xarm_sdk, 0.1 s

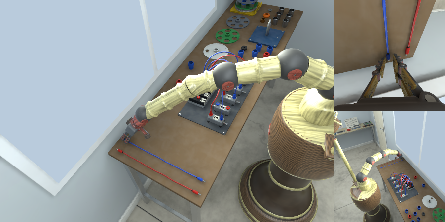R 932 227 889, 52 5 -85, 26 94 21, 23. Base. Camera 378 822 2012, 27 -57 -78, -95 -30 -11
arm.set_servo_cartesian([931.6, 227.4, 889.3, 166.1, 28.8, 157.9])
arm.set_gripper_position(150)
base.move(0.0, 0.0, 0.0)

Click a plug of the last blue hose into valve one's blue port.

arm.set_servo_cartesian([932.0, 227.8, 876.9, 165.9, 29.2, 158.0])
base.move(0.0, 0.1, 0.0)
